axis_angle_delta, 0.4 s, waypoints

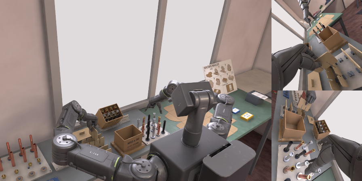R 526 -260 171, 0 0 -100, 71 70 0, 60, tips 13 -11 103, 13 88 104, 5 37 62, -9 34 56, -18 33 50. L 587 121 147, 1 -9 -100, -10 99 -10, 0, tips 13 -33 105, 14 -45 106, 5 -37 56, -8 -35 49, -18 -35 45. Base. Camera -349 621 952, 68 -57 -46, -61 -79 8

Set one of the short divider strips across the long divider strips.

right position: 0.0 0.0 0.0; thumb: 0.0 0.0 0.0; index: 0.0 0.1 0.0; middle: 0.0 0.0 0.0; ring: 0.0 0.0 0.0; little: 0.0 0.0 0.0
left position: 0.1 0.0 -5.7; rotation: -0.95 -0.31 0.03 0.6; gripper: 0.1; thumb: 0.1 -0.6 -0.2; index: 0.1 0.6 -0.2; middle: 0.0 0.0 0.0; ring: 0.0 0.1 0.0; little: 0.0 0.0 0.0
base: 0.0 0.0 0.0
